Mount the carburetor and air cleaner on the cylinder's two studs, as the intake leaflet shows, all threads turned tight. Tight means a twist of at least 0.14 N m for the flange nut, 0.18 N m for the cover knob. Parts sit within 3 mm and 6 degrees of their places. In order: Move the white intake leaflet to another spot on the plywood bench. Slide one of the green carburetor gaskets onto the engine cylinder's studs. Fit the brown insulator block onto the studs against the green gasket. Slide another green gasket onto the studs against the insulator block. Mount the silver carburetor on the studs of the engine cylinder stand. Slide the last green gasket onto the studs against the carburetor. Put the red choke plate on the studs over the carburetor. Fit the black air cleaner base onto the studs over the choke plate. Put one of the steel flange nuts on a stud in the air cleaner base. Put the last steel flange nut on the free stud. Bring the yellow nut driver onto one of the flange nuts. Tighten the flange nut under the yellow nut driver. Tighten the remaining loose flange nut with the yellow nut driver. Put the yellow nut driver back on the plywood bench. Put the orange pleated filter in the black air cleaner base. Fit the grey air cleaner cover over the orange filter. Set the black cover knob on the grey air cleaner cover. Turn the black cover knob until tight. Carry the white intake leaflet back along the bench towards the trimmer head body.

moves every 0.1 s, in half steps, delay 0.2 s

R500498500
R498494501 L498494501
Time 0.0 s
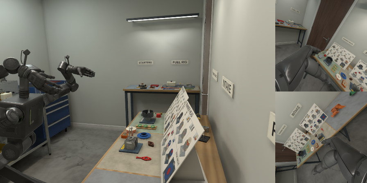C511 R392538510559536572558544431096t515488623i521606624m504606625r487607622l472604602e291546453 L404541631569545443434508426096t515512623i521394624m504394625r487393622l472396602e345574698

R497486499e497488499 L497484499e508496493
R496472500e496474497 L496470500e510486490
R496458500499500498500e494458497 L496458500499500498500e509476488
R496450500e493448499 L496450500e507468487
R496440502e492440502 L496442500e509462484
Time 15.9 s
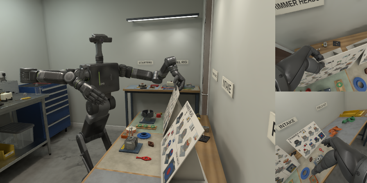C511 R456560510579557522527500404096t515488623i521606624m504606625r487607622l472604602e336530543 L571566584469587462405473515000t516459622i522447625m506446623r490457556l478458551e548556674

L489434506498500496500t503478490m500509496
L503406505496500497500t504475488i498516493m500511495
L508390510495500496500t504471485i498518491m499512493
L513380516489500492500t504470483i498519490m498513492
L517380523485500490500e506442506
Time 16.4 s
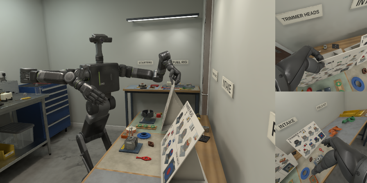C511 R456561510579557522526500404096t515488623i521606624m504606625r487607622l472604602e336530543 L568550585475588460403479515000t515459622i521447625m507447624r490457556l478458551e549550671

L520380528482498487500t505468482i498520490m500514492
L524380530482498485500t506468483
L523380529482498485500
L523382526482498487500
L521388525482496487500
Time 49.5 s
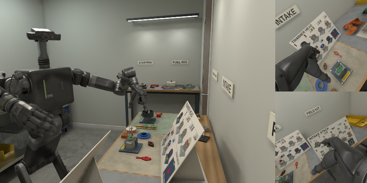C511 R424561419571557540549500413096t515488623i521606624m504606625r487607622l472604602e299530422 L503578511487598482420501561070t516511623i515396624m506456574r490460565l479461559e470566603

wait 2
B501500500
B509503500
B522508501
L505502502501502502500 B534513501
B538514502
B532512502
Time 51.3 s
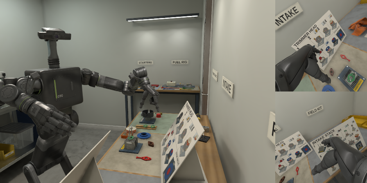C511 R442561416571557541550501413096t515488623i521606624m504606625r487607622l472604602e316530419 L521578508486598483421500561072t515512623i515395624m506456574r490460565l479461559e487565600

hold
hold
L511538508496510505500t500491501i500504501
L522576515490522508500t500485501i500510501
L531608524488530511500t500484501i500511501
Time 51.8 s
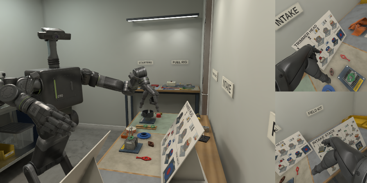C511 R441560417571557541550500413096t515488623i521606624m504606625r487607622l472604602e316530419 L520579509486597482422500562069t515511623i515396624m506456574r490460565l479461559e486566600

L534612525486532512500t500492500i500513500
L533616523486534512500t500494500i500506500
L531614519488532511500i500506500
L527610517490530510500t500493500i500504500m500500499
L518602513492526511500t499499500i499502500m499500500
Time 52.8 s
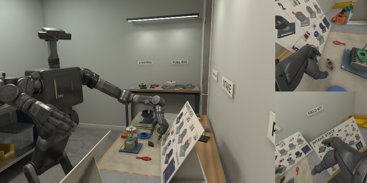C511 R441561417571557541550500413096t515488623i521606624m504606625r487607622l472604602e316530419 L527624514462590480452500588043t515493624i514413625m506456575r490460565l479461559e479583598

hold
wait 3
L501496502
hold
hold
hold
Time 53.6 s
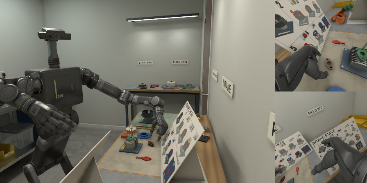C511 R441561417571557541550500413096t515488623i521606624m504606625r487607622l472604602e316530419 L528623513463591480452500588043t515493624i514413625m506456575r490460565l479461559e479583598

L485512494
L473524488
L466534484
L474530489
L483524494
L492518498
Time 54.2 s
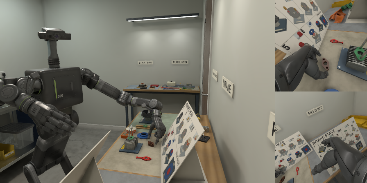C511 R441561417571557541550500413096t515488623i521606624m504606625r487607622l472604602e316530419 L523629511463591480452500588043t515493624i514413625m506456575r490460565l479461559e477586598

hold
L499502503
hold
Lt500495500i500505500
hold
Li500505500
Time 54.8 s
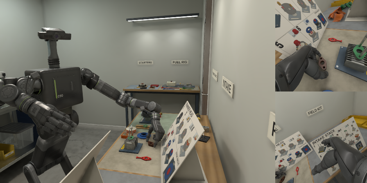C511 R441561417571557541550500413096t515488623i521606624m504606625r487607622l472604602e316530419 L522631510463591480452500588042t515492624i514414625m506456575r490460565l479461559e476587598

Lt500496500i500505500
Li500505500
Lt500497500
Lt501498500i501503500m500500499
Lt501497500i501504500m500500497r500499498l500500498
Lt501496500i501505500r500500497
Lt500495500m500500497l501500497
Lm500500497r499500497l501499498
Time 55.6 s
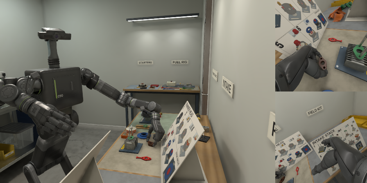C511 R441561417571557541550500413096t515488623i521606624m504606625r487607622l472604602e316530419 L522631510463591480452500588033t515487624i515421625m506456572r490459564l478461558e476587598

Lm500500497
Lr500499498l500499499
hold
L501490502
L498478501500502500500
L497458499499506498500
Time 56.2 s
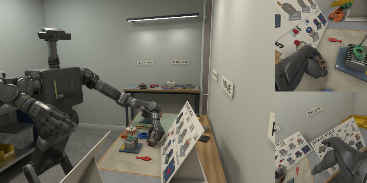C511 R441561417571557541550500413096t515488623i521606624m504606625r487607622l472604602e316530419 L522630510463591480452500588033t515487625i515421626m506456569r490459561l479460555e476587598

L493444495500512500500
L485434490500522500500
L479432482500532500500
L474436478500540500500
L474438478500540500500
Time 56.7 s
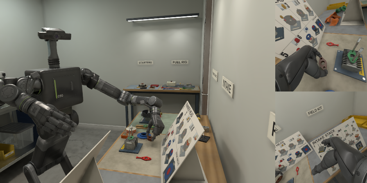C511 R441560417571557541550500413096t515488623i521606624m504606625r487607622l472604602e316530419 L519619509461591485463500593033t515487625i515421626m506456569r490459561l479460555e479582596

L474440478500542500500
L474440478500540500500e522460453
L474440478500540500500
L472438479500540500500
L471438480501540502500
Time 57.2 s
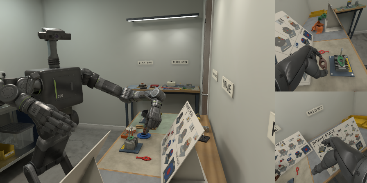C511 R441561416571557541550500413096t515488623i521606624m504606625r487607622l472604602e316530419 L513605503458591498495500600033t515487625i515421626m506456569r490459561l479460555e484574585

L469440481501540502500
L464454488500532500500
L460468494498524501500
L471484502
hold
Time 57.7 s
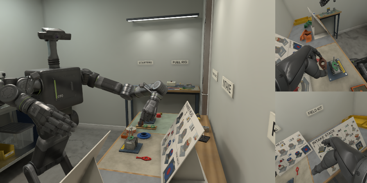C511 R441561416571557541550500413096t515488623i521606624m504606625r487607622l472604602e316530419 L505593499459591510525500597033t515487625i515421626m506456569r490459561l479460555e486567575

L497498504500500500500
hold
hold
L499498503
hold
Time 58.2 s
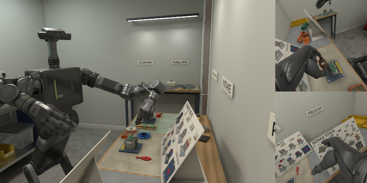C511 R441561416571557541550500413096t515488623i521606624m504606625r487607622l472604602e316530419 L504593499459591511526500597033t515487625i515421626m506456569r490459561l479460555e486567575

hold
hold
hold
L475502509
L453506514
L442510518
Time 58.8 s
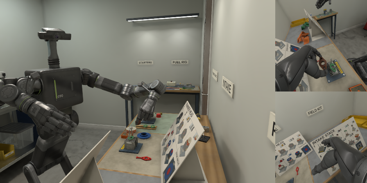C511 R441561416571557541550500413096t515488623i521606624m504606625r487607622l472604602e316530419 L503593500459591511526500597033t515487625i515421626m506456569r490459561l479460555e486568576

L450512516
L467514511
L483514507
L493508504
hold
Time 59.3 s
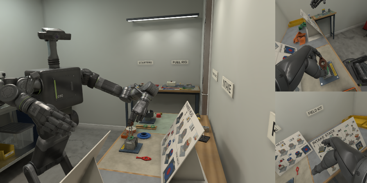C511 R441560417571557541550500413096t515488623i521606624m504606625r487607622l472604602e316530419 L493596502459591511526500597033t515487625i515421626m506456569r490459561l479460555e484575583

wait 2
L501498502498498501500
L501500502
L501502502
L501504502
L499506503
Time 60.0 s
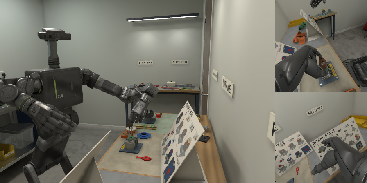C511 R441561416571557541550500413096t515488623i521606624m504606625r487607622l472604602e316530419 L493597502459591510525501597033t515487625i515421626m506456569r490459561l479460555e484575584

L499508503
L500508504
L500512504
L499528503
L499546503
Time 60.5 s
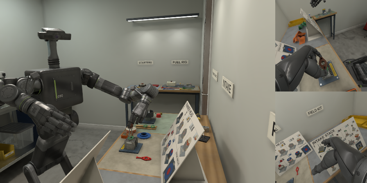C511 R441561416571557541550500413096t515488623i521606624m504606625r487607622l472604602e316530419 L493599502459591510525501597033t515487625i515421626m506456569r490459561l479460555e483576584

L499554503
L499552503
L499544503e493512504
L499536503e495508503
L500524504
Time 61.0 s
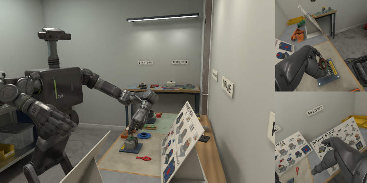C511 R441561416571557541550500413096t515488623i521606624m504606625r487607622l472604602e316530419 L493610502459590510525501597033t515487625i515421626m506456569r490459561l479460555e481581584

L499516503
L499508503
hold
hold
hold
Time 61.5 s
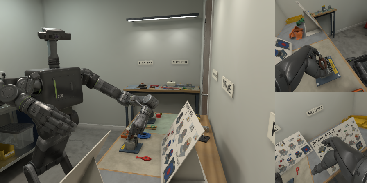C511 R441561416571557541550500413096t515488623i521606624m504606625r487607622l472604602e316530419 L493615502459590510525501597033t515487625i515421626m506456569r490459561l479460555e480582584

Lt501498500i500502500
Lt501500500i500501500
Lt500501500i500499500
Lt499502500i500498500
Lt499502500i500497500
Lt500503500i500497500
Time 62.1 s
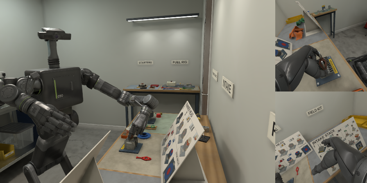C511 R441561416571557541550500413096t515488623i521606624m504606625r487607622l472604602e316530419 L493615502459591510525501597035t515488625i515420626m506456569r490459561l479460555e480582584

Lt500507500i500492500m500500502r500500502l500500501
Lt500505500m500500504l500500502
Lm500500504r500500503
Li500499500m500500503l500500502
L504492503m500500502r500500502
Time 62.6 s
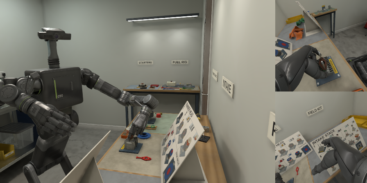C511 R441561416571557541550500413096t515488623i521606624m504606625r487607622l472604602e316530419 L493615502459591510525501597045t515494625i515412626m506456572r490459563l478460557e480582584

L509484500r500500502
L525474500498498501500l500501501
L542468502500494504500r500501501
L556470515501486511500
L562480530503476519500l501500501
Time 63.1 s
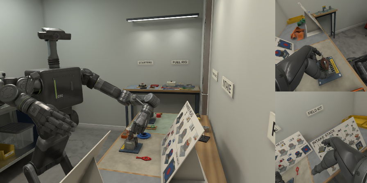C511 R441561416571557541550500413096t515488623i521606624m504606625r487607622l472604602e316530419 L497611502458590509523501597045t515495625i515412626m506456574r490459565l478461559e482579582

L562496546504468523500
L556504556503464526500
L550506562502464524500
L545508565498464522500
L539510567499462519500
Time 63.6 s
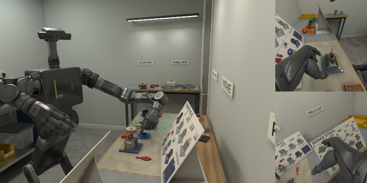C511 R441561417571557541550500413096t515488623i521606624m504606625r487607622l472604602e316530419 L510609511441581499499501600045t515495625i515412626m506456574r491460566l479461560e483577586

L537512571498460517500
L533510577498458513500e480516584
L531510581498458508500e474512594
L526510584499458503500
L521508584501458497500
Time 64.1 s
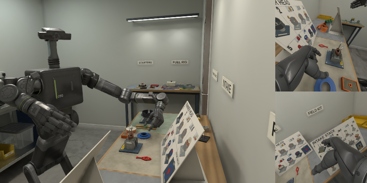C511 R441561417571557541550500413096t515488623i521606624m504606625r487607622l472604602e316530419 L520612529436573475463500593045t515495625i515412626m506456574r491460566l479461560e479580603

L514506567502466495500
L507502537
L501500511502494499500
hold
L499498498500500500500
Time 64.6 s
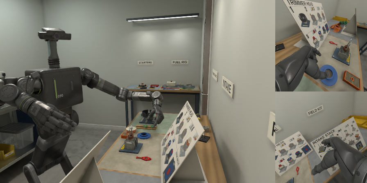C511 R441560417571557541550500413096t515488623i521606624m504606625r487607622l472604602e316530419 L523613539444574464447501585045t515495625i515412626m506456574r491460566l479461560e473581619

hold
hold
hold
Lt500502500i500497500
Lt500507500i500492500
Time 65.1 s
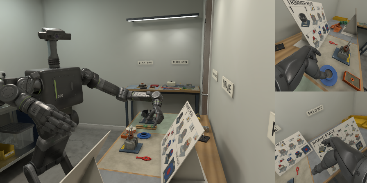C511 R441560417571557541550500413096t515488623i521606624m504606625r487607622l472604602e316530419 L523613539444574464447501585045t515495625i515412626m506456574r491460566l479461560e473581619

Lt500513500i500486499
Lt500515499i500486498
Lt500511498
hold
hold
hold
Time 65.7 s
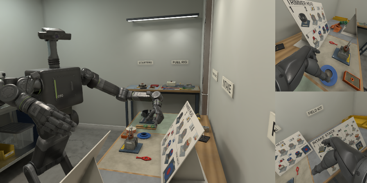C511 R441560417571557541550500413096t515488623i521606624m504606625r487607622l472604602e316530419 L523613539444574464447501585070t515511623i515395624m506456574r491460566l479461560e473581619

L503502530504486495500t500498501i500503501
L507506558509470488500t500492502i500508502
L504506578514462483500t500489501i500511501
L500506575515464482500t500487501i500512500
L497504570519466480500t500490500i500511494
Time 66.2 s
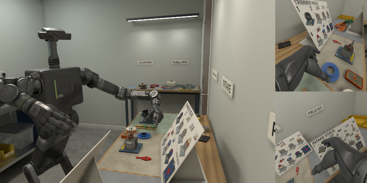C511 R441561417571557541550500413096t515488623i521606624m504606625r487607622l472604602e316530419 L524614547454579460435500576062t515507624i515403626m506456574r491460566l479461560e468579630

L495504566522468481500i500512487
L493504563524470482500i501512483
L492504561524470482500t500500497i501510488
L491506558527472483500t501496493i501503494
L488506557530472484500t501490486i501502499
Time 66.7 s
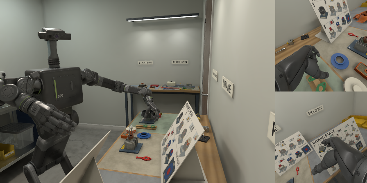C511 R441560417571557541550500413096t515488623i521606624m504606625r487607622l472604602e316530419 L524616563477591466417500556041t515496624i516423609m506456574r491460566l479461560e459566647

L487506555531472485500t500489484i500501500
L484508554531472485500t500491488
L483512553532474487500t499501502i500503499m500500499l500500499
L481516549530474488500t500503502i500500499m500500501l500501500
L479526537526478490500t500499498m500500501
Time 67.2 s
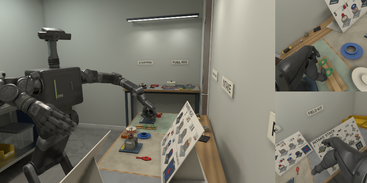C511 R441560417571557541550500413096t515488623i521606624m504606625r487607622l472604602e316530419 L521619577495599486407500537027t516483609i516425608m506456574r491460566l479461560e456552654

L479534520519486494500t500497496i500501500m500500499r500500499l500500499
L486526508i500502500m500500497r500499498l500500498
L495512503504498500500r500500497l501500497
Lt501498499i500498501m500500501r499500501l500500501
Lt501500500i500501500m500500501l500500501
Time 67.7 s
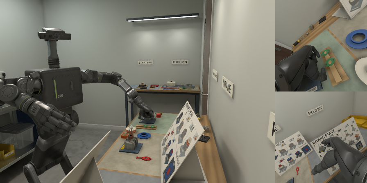C511 R441560417571557541550500413096t515488623i521606624m504606625r487607622l472604602e316530419 L518624583500600500404500527026t516483608i517427607m506456572r491460564l479461558e455553655

Lt501499499i500498501m500500502r500500502
Li500499500r500500501l500500501
Lt500499499
L501502497
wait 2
L502498499
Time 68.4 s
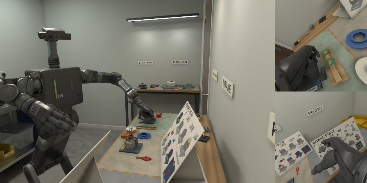C511 R441560417571557541550500413096t515488623i521606624m504606625r487607622l472604602e316530419 L518624582500600500404500526025t517481607i517425608m506457574r490460566l478461560e455554654

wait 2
L496516489500498500500
L494530481500496500500
L492540477498494501500
L498536483
L497530490
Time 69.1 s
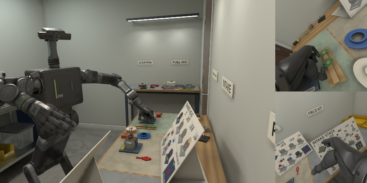C511 R441560417571557541550500413096t515488623i521606624m504606625r487607622l472604602e316530419 L517628580500600500403500525025t517481607i517425608m506457574r490460566l478461560e455561653

L499522494
hold
hold
hold
Lt500495500i500505501
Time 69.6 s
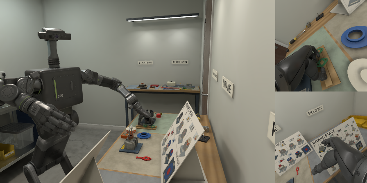C511 R441560417571557541550500413096t515488623i521606624m504606625r487607622l472604602e316530419 L517633578500600499403500524025t517481607i517425607m506457574r490460566l478461560e455565651

L500502500t501489500i501511501
Lt501489500i501512501
Li501505500
Lt500500499i500501499
Lt500502498i501504498m500500498r500499498l500499498
Lm500500497r500500497l501500497
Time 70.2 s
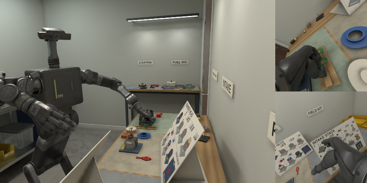C511 R441560417571557541550500413096t515488623i521606624m504606625r487607622l472604602e316530419 L517633578500600499403501524014t517474607i517432608m506457574r490460566l478461560e455565651

Lt500499499i501505499m500500497l501500497
Lm500500497r500500497l501499497
Lm500500497r500500497l500499498
Lm500500497l500499498
L500500500m500500497r500499498l500499498
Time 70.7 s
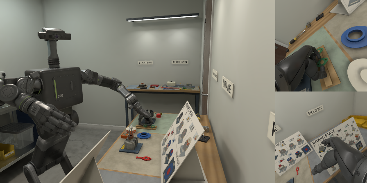C511 R441560417571557541550500413096t515488623i521606624m504606625r487607622l472604602e316530419 L516633578500600499403500524015t517475607i518434608m506456570r490460562l479460556e455565651

L500492500
L499482498
L499464489
L494450476
L486444449
